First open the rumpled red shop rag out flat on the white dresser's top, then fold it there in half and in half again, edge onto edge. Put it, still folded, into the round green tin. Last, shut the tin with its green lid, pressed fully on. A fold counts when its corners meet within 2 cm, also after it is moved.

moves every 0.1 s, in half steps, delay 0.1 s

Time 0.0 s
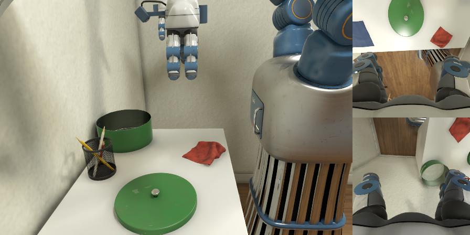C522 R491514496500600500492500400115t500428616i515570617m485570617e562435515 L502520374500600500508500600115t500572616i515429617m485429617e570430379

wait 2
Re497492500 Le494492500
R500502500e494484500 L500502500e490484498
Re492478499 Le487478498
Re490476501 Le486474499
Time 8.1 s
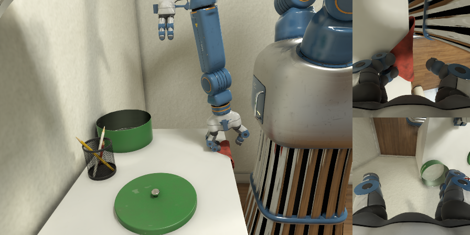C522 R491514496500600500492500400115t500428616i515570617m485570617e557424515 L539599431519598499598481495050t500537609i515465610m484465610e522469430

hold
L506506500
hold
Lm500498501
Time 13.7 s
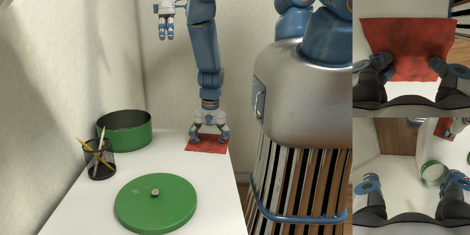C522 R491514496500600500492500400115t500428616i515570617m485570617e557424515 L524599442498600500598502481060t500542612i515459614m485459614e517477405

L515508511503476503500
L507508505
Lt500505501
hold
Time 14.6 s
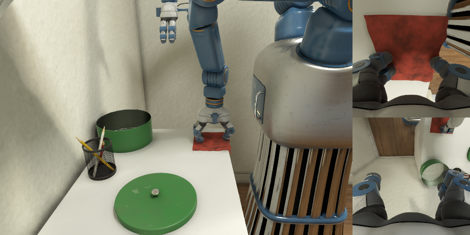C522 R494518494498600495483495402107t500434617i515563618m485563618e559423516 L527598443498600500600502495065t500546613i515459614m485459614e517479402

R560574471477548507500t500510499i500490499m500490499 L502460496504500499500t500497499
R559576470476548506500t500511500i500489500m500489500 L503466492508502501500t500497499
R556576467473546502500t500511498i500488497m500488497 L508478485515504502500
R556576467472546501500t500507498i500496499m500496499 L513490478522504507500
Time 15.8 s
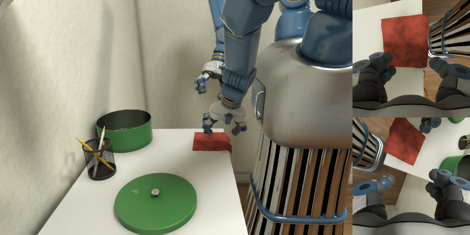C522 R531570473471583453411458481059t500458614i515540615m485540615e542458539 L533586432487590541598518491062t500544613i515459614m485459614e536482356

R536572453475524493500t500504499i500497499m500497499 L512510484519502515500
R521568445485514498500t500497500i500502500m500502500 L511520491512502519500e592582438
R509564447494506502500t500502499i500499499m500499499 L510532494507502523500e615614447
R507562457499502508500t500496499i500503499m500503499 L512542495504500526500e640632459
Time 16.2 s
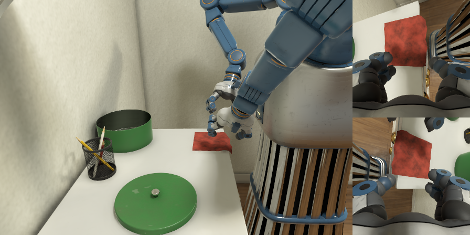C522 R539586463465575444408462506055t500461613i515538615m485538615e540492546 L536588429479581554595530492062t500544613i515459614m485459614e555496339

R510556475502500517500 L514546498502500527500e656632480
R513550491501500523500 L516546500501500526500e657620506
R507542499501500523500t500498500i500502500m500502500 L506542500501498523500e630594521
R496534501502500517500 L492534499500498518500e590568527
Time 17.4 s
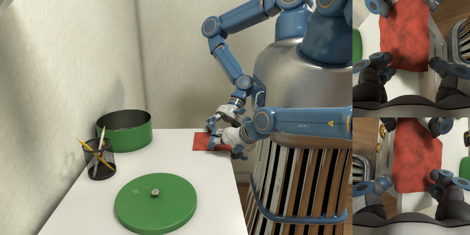C522 R537603456450567445417444507062t500457613i515541614m485541614e542516541 L535603428457570556582556493062t500544613i515459614m485459614e598534339

R496482498498500489500t500505497i500495497m500495497 L497482503499500487500t500495497i500505497m500505497e482492495
R496480498499500487500t500505497i500495497m500495497 L498482501499500487500t500495497i500505497m500505497e479488494
R499482498499500487500t500505498i500495498m500495498 L498484501499500487500t500495498i500505498m500505498e472484493
R499488498499500487500i500495498m500495498 L498486501498500486500t500495498i500505498m500505498e466482492
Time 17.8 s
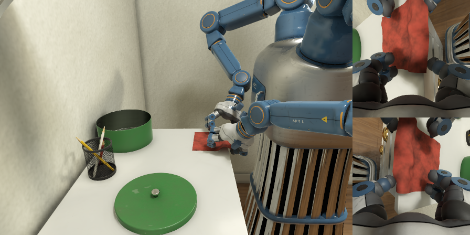C522 R536600456455570445413450507052t500462610i515537611m485537611e540510541 L534599429462574556587549493053t500539610i515463611m485463611e594532338

R497492500499500487500t500504499i500495499m500495499 L498490501498500486500t500495499i500505499m500504499
R497494500498500486500t500503499 L496494501499500487500m500504499
R497496500498500486500t500506500i500495500m500495500 L496498501499500487500t500494500i500505500m500505500
R497498500499498487500i500495500m500495500 L497500500499500487500i500505500m500505500
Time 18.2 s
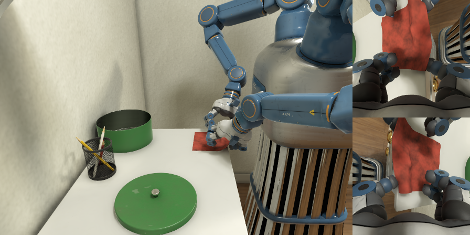C522 R535598456463574444409460508043t500466608i515532609m485532609e538505540 L533597429470578555591540493043t500534608i515468609m485468609e587528336

R500500500501498489500t500505500i500495500m500495500 L500500500498500489500t500495500i500505500m500505500
R503502500499500490500t500506500i500495500m500495500 L503500500499500490500t500494500i500505500m500505500
R504502499t500506500i500495500m500495500 L504502499t500494500i500505500m500505500
R506502500t500505500i500495500m500495500 L507502499t500494500i500505500m500505500
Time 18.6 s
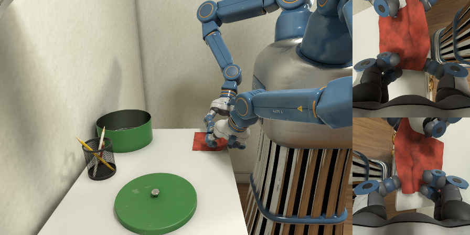C522 R535598456470577443405468507033t500472608i515527609m485527609e537501540 L533597429477581555595531493033t500528608i515473609m485473609e581526336

R506502500t500506500i500495500m500495500 L507502499t500494500i500505500m500505500
R507502499t500506500i500495500m500495500 L507502499t500494500i500505500m500505500
R507502499t500506500i500495500m500495500 L506502500t500494500i500505500m500505500
R507502499t500506500i500495500m500495500 L506500500t500494500i500505500m500505500
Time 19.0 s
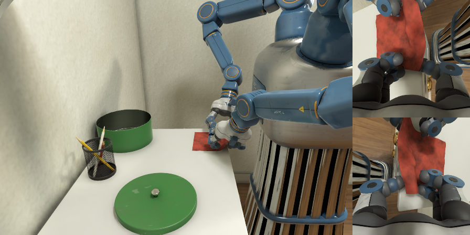C522 R536598456470577443405469507021t500478608i515522610m485522610e537502540 L535598429478581555595531493021t500522608i515478610m485478610e582526336

R506500500t500506500i500495500m500495500 L507500499t500494500i500505500m500505500
R506500500t500506500i500494500m500494500 L507502499t500494500i500506500m500505500
R506500500t500506500i500494500m500494500 L506502500t500494500i500506500m500505500
R504500499t500506499i500493501m500493501 Lt500494499i500507501m500506501
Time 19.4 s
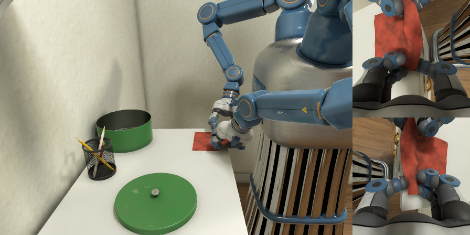C522 R538598456470577443405469507010t500484609i515517610m485517610e537503540 L536598429478581555595531493010t500515609i515483610m485483610e583526336

Rt500506500i500493502m500493502 L503500500t500494499i500507501m500507502
Rt500506500i500493501m500493501 Lt500494499i500507500m500507501
R500500500t500505500 Lt500495500i500506500m500507500
Rt500505499i500495498m500495498 Lt500495500
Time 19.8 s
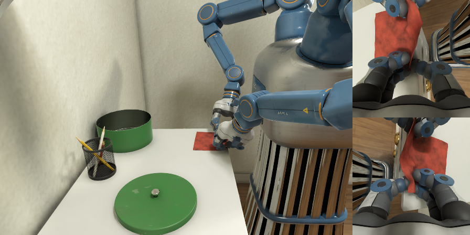C522 R538599456470577443405469507000t500491609i515510612m485510612e537503540 L536599429478581555595531493000t500509608i515490611m485489612e583526336

Ri500496498 Li500504499
Rt500501499i500495498m500499500 Lt500499499i500505498m500505498
Lt500497497i500502498m500502498
Ri500495497 Lt500495496i500504497m500504497
Rt500503498i500498498m500498499 Lm500503498
Rt500505497i499497498m500497498 Lt500495497i500503498m500503498
Rt500507495i499496496m500496497
hold
Rm500495497
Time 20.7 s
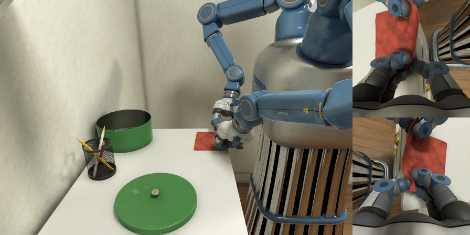C522 R538598456470577443405468507000t500493609i516507612m485509612e537503540 L536598429478581555595531493000t500507609i515491613m485491612e583526336

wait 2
R493490501498506483500 L490484501498508483500
R486478502497512466500 L479470503497514466500
R474476504496512459500 L466468503496512459500
R470480505494508457500t500504497i499496498m500497498 L460470506494508457500i500504497e392436534
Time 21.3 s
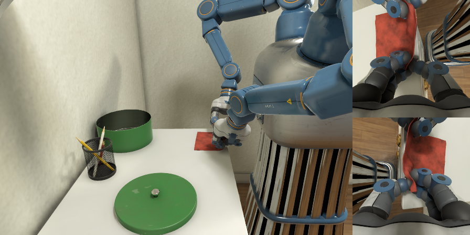C522 R537596456477579443403481512000t500493609i516508611m485509612e536497539 L534595429491584554597519487000t500507609i515491613m484491612e570517336

R470484505493504456500t500503497i499497498m500498498 L458478507494504457500t500495496m501504497
R467488505494500457500 L460486509494500457500
R464498505494500460500 L460496509496500459500
R464504505494500463500t500503498 L460506509495500461500
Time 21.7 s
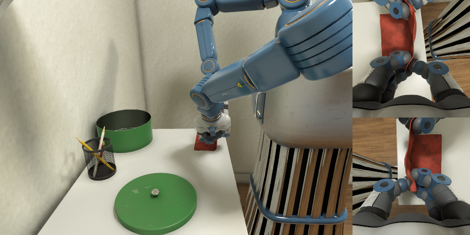C522 R530593457502580440402514516000t500493608i516508612m484509612e533486534 L525591430520584550598486484000t500507609i516491612m484491612e550509345

R470508505495500467500 L464512508495500467500i499505497
R476510506496500474500 L468516506496500474500
R481512503496498480500 L473520505496500480500e476530542
R484512500498498486500 L479518503495500486500
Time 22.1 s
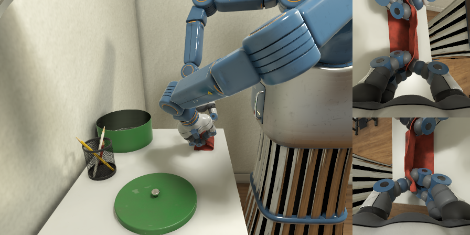C522 R522594459521575437409538515000t500493608i516508611m484509612e530487528 L516593432541578547591461485000t500506609i516491612m484492612e540514356

R490506501501500492500 L489512502499500493500t500495496
hold
Lm501504497
hold
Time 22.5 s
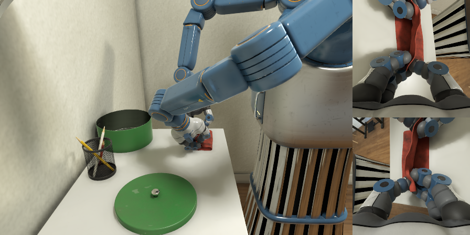C522 R520596459527572436412545515000t500493608i516508611m484509612e529490525 L513596433547575546588455485000t500506609i516491612m484492612e538518361

hold
Rt500497499i499502499m500502499 L500498500t500503499i499498499m501497499
R503498500t500487501i499510500m500510499 L502496499t500517501i499486500m501486500
R506496500t500483500i499516499m500512498 L504496499t500526501i499480498m501479499
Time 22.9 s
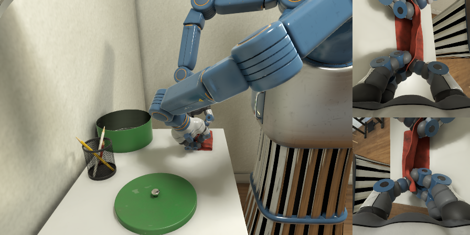C522 R520596459527572436412545515000t500493608i516508611m484510612e529490525 L513596432547575546588455485000t500507609i516491612m484491612e538518361

R504496499t500484500m500513499 Lt500524500i500479498m500479499
R503496500t500488499i500512500m500511499 L503498500
R503496500i500508499 L503496500t500509498i500490499m500490499
L503496497m500493499
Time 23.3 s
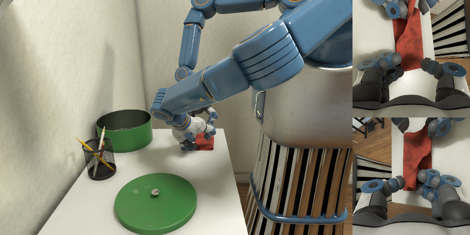C522 R521595459527572436412545514021t500477608i515521610m484521610e529489525 L514595432547575546588455485034t500530609i515473610m485474610e538517361

R503494500 L503494497m500494499
R497480508500500503500i500501500 L495480494500500503500m500498500
R492466518501500507500 L485466489500500506500
R495456531502498517500 L484460490495500512500
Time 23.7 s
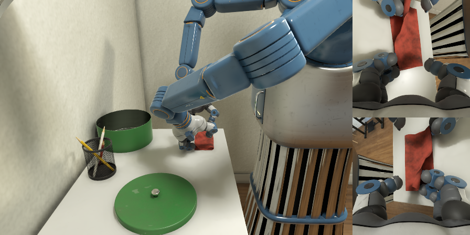C522 R521593459526573436412544515029t500474608i515526609m484525610e529487526 L514593432546576546588456485044t500534608i515468610m485467609e538515359

R503450540501494528500 L488462495489498521500
R510448550504488541500 L494466502484494527500e501442477
R515452556507482550500 L501472507480490528500e497442487
R512462550510472550500 L505480512476476518500e489440499
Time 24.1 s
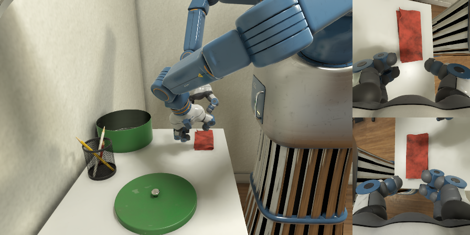C522 R521583468513578439404524511030t500473608i515526610m484526610e535474536 L511585431533585541594468490045t500534608i515467610m485467609e538504355

R506474543514460549500 L507488517473462505500e479450516
R498484537518452548500 L509494519473452497500e476458524
R493488535521448545500 L510496520475444493500e472462532
R495488534524446543500 L512498519475442493500e474466534
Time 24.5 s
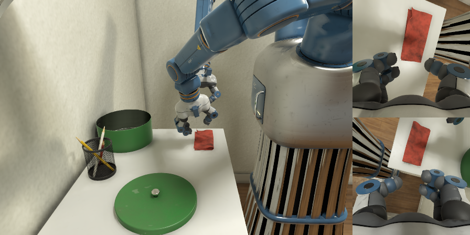C522 R522576478497586449402486483030t500473608i515526610m484526610e541463541 L512582434518594529595476520045t500534608i515467610m485467610e534493358

R498488534526444541500 L513498521476442494500e475476535
R496490532526444539500 L513498521477440499500e476480537
R495490534529444536500 L513498521477440499500e478486535
R495488534530442535500 L511498522479440500500
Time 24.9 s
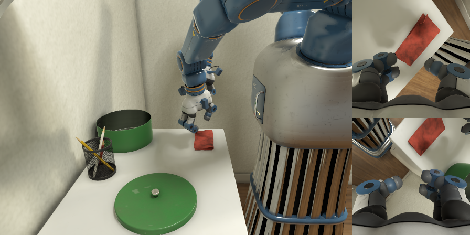C522 R521574485488591461423467445030t500473608i515526610m484526610e541452533 L515582438512597519579479558045t500534608i515467610m485467610e528487366

R496488532531442532500 L513498521480440502500
R496490532532444528500e498468425 L512498519483442505500
R497490530531450523500e499476423 L510498518486446505500
R496492522526460517500 L510498515488458505500e490520519
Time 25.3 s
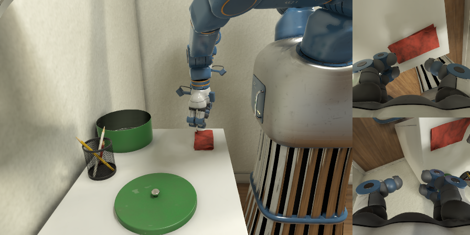C522 R520572493478595477470471409030t500473608i515526610m484526610e540444517 L518581443503600506540493591045t500534608i515467610m485467610e524486375

R498494515519472513500 L509500513493472504500e514596480
R499498508511486506500 L502500506496484501500e523606466
L499498498498492501500
R500498500500500500500
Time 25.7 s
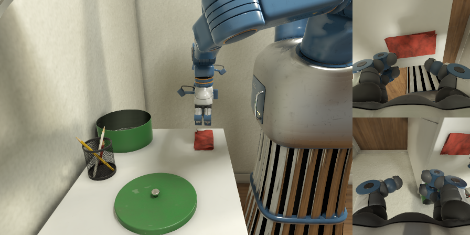C522 R520570497473595485494483402030t500473608i515526610m484526610e539441506 L519581446500600500517500599045t500534608i515467610m485467610e525500373

hold
hold
hold
R502500499 L502500499
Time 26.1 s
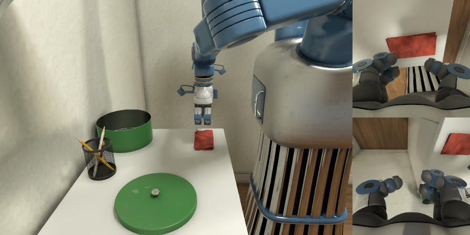C522 R520570497473595485494483402030t500473608i515526610m484526610e539441506 L519581446500600500516500599045t500534608i515467610m485467610e526501373

R502500499 L502500499
hold
hold
hold
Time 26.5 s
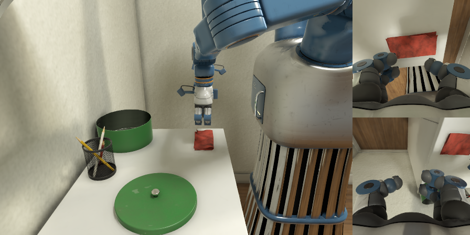C522 R520570497473595485494483402030t500473608i515526610m484526610e539441506 L519581446500600500516500599045t500534608i515467610m485467610e526501373

hold
hold
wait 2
L501502502499512493500
L500504506499526487500
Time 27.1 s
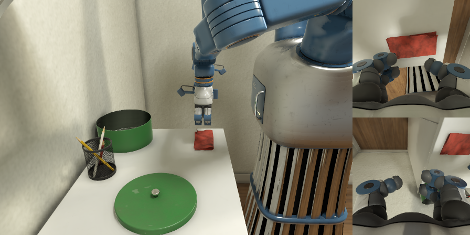C522 R520570497473595485494483402030t500473608i515526610m484526610e539441506 L519581445501600500518500598045t500534608i515467610m485467610e526501373

L498504507501528486500
L501504504502524487500
L503502503502514493500
hold
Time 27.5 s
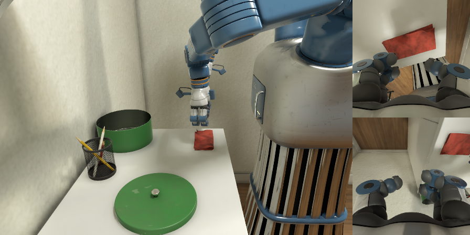C522 R520570497473595485494483402030t500473608i515526610m484526610e539441506 L519582447510599500536497593045t500534608i515467610m485467609e525501375

hold
hold
Le492474509
Le481434530
Le477408550
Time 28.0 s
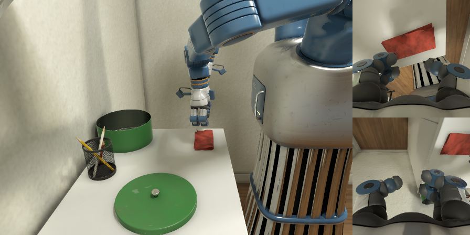C522 R520570497473595485494483402030t500473608i515526610m484526610e539441506 L519582447510599500536497593045t500534608i515467610m485467610e524499376

R501500502 Le479404561
Le481400567
Le478342615
L496494501498500501500e495382603
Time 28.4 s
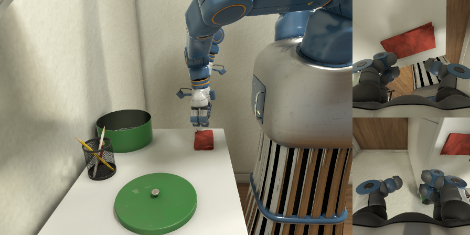C522 R520570496473595485494483402030t500473608i515526610m484526610e539441506 L520583447511599500537496593045t500534608i515467610m485467609e520484385

Le503428582
Le508444578
Le512450577
Le514462570
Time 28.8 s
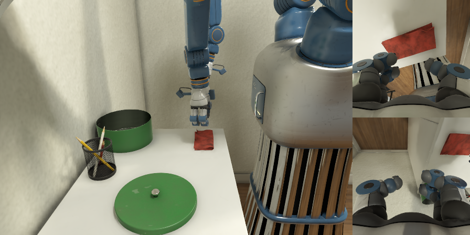C522 R520570497473595485494483402030t500473608i515526610m484526610e539441506 L519582447510599499537497593045t500534608i515467610m485467609e520464405

Le514470565
Le516476561
Le515482553
Le514486546
